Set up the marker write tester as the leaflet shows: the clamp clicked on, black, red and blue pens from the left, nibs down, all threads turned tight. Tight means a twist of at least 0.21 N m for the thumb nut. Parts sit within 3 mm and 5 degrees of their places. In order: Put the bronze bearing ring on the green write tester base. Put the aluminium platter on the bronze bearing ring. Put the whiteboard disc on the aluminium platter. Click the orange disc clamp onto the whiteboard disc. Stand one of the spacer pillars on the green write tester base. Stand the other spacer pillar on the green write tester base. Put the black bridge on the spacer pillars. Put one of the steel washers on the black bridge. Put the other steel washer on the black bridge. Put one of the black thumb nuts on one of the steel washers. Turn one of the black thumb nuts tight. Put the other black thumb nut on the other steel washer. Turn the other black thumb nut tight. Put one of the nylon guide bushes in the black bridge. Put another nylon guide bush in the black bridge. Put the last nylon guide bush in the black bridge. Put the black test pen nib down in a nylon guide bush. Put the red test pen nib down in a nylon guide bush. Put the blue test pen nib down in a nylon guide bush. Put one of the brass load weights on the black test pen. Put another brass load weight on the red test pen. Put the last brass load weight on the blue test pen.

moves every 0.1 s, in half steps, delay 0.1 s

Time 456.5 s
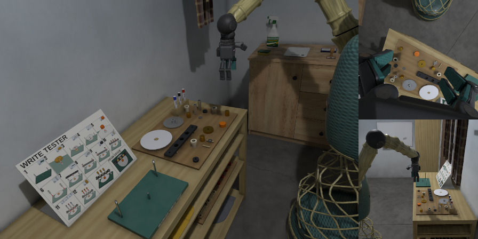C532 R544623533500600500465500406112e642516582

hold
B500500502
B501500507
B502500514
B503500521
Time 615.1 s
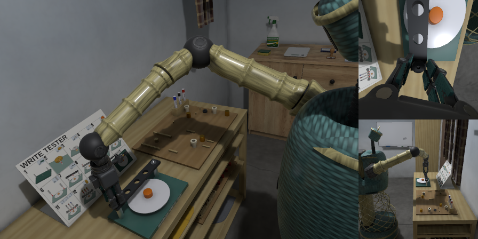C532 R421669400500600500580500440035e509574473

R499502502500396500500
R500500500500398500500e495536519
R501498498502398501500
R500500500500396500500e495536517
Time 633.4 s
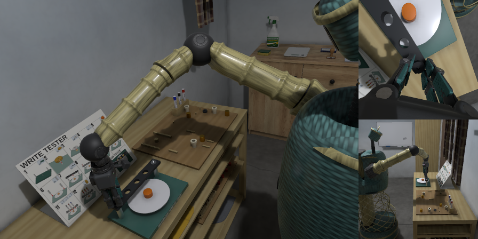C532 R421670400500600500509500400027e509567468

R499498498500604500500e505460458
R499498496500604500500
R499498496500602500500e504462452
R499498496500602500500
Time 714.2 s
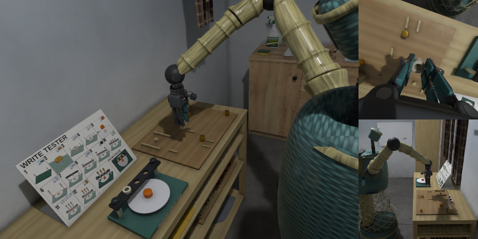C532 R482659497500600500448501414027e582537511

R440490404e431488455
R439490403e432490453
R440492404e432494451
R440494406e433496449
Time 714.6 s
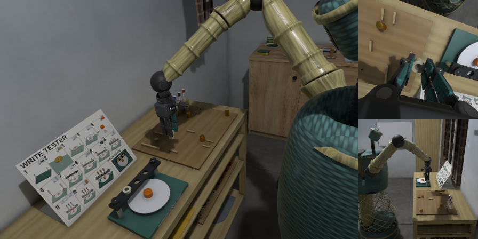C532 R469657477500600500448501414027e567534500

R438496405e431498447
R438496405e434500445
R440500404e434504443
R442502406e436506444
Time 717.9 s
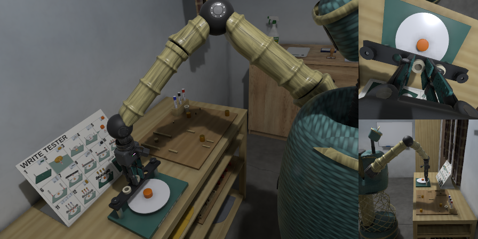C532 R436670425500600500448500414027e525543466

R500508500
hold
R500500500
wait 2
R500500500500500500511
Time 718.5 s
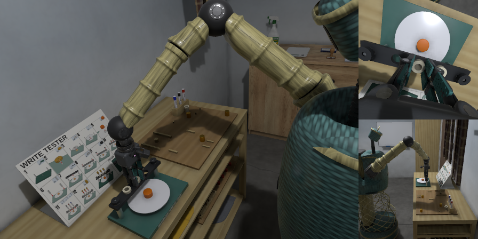C532 R436671425500600500448500414027e525544466

hold
hold
hold
R501496498
R501488498
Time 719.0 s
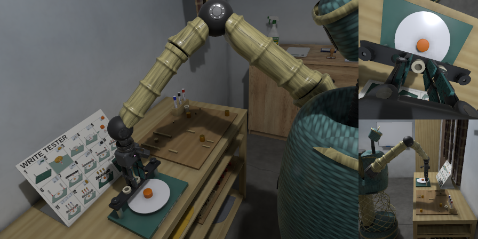C532 R436671425500600500448500414038e525544466

R502476507
R508464519
R514462541e533484533
R522468566499500502500e543486550
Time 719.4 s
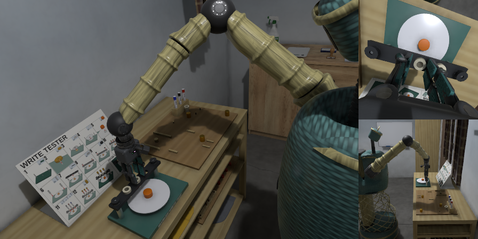C532 R437667427500600500448500414038e528541467

R529478586e549488556
R535488596502500501500e553490557
R534492600502500501500
R535496602501500502500
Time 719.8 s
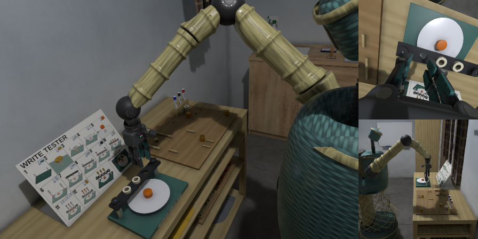C532 R443662444499600500448500414038e538539479

R535498604501500502500e554498555
R535500602503500503500e552504555
R536504600e551506551
R535506602504500501500e551508549
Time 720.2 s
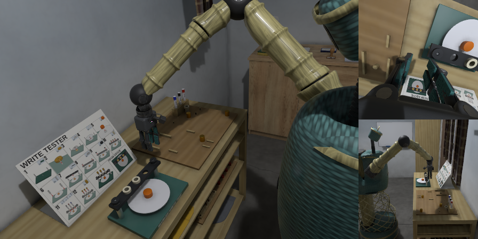C532 R450661466496600501448499414038e550538492

R533504602e549510548
R535506602503500503500e550510546
R535508602e550512544
R535508602503500503500e550516544
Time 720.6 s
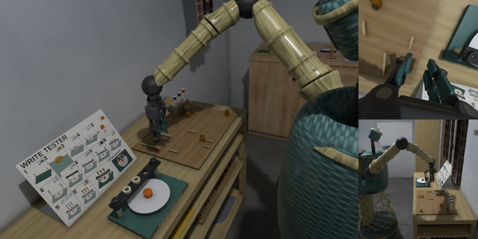C532 R458662488495600502449500414038e561541503

R535508602e548518544
R534508600501500502500e547518541
R536510600503500503500e548522539
R536512600503500503500e546524537
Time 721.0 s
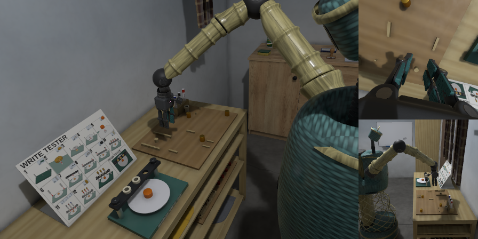C532 R466665513493600503449499414038e575546515

R535512602e544526536
R533510602503500503500e543526534
R536512600e543528534
R536512598503500503500e539530531
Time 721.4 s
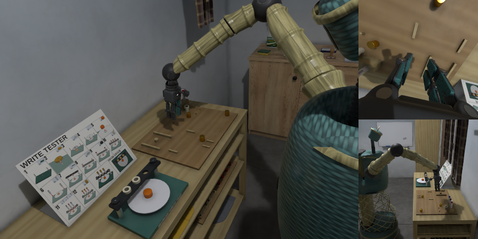C532 R473667533491599505449499414038e582551521

R536514600e537532531
R534516600501502502500e534534529
R534514598e532532527
R533514594504500501500e529532524
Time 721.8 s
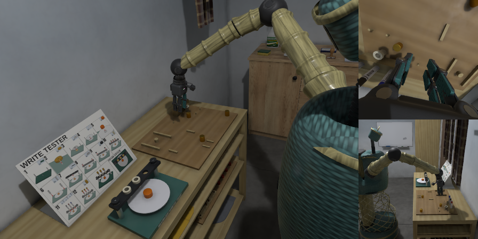C532 R480670555489599505449499414038e591558528

R531512587
R526514575503500503500
R521514561
R518512550
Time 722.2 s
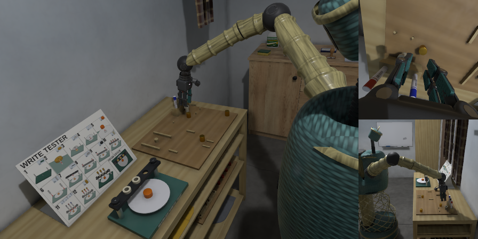C532 R488674576487599507449499414038e597566534

R513510538e507522512
R510512525
R506510516
R502506507
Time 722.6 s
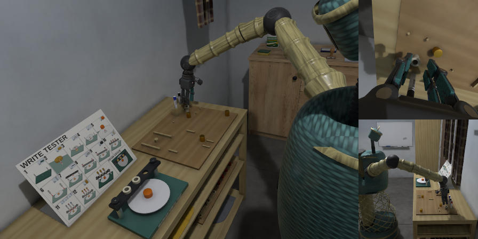C532 R490677583487599507449499414038e598569536

hold
R500500500
hold
hold
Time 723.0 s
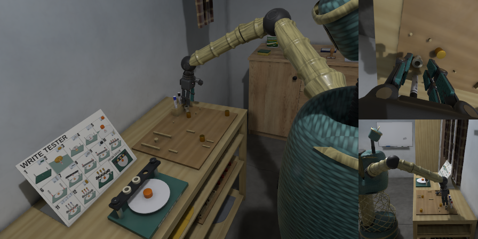C532 R491678584487599507449500414038e598570536

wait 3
R499498498
hold
hold
R501498498
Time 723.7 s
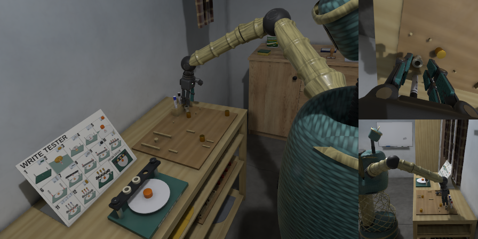C532 R490677584487599507449500414038e598570536

hold
R501500498500500500508
R501506498
R501516498
R500528500
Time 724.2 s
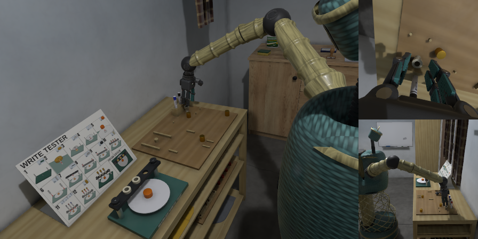C532 R491679584487599507449500414046e597571536

R500536500
R501532498
R501524498
R501514498
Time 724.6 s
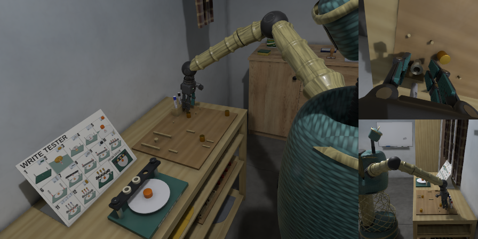C532 R491686584487599507449500414046e596573537

R501508498
hold
hold
R498498499
hold
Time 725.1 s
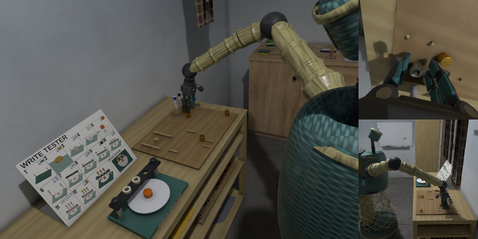C532 R491687584487599507449500414046e595573537

R500498500500500500460
R501498498500500500460
R501498498500500500460
R499498498500500500470
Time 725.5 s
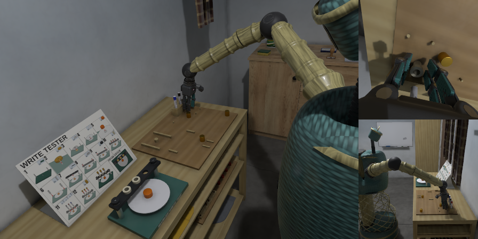C532 R491687584487599507449500414030e595573537

hold
R500492500
R501482498
R505466489e518486496
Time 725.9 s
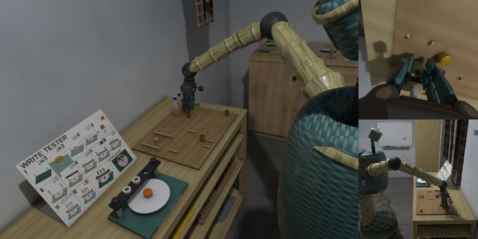C532 R491686584487599507449499414030e595573537

R510456476e527476493
R518454453e534464488
R521458429e538456483
R517462411e532452480
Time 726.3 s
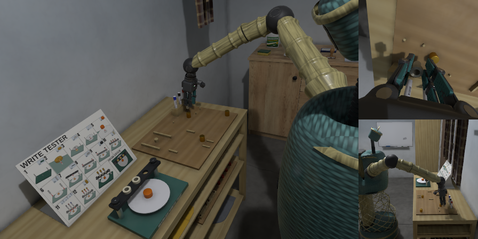C532 R493678577487599507449500414030e601568535

R511464402e525452477
R502466397e513452474
R496470396e501454471
R489472394e491456471
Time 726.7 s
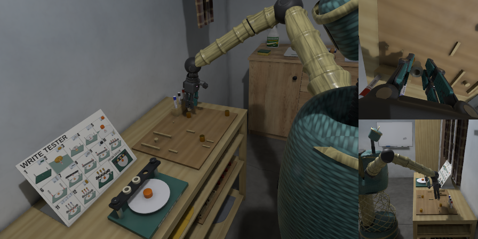C532 R496670556487599508449500414030e606557530

R482472394e483456471
R476474394e475458469
R472474395e469460467
R469476397e464464466
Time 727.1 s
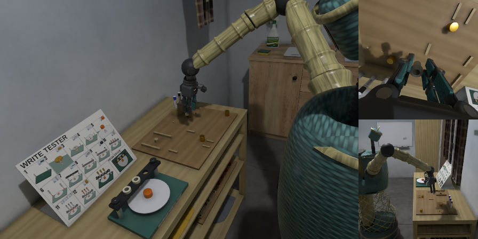C532 R492665534487599508449500414030e603547523

R465478398e460464465
R462478399e454466463
R460478401e452468461
R458480400e449470460
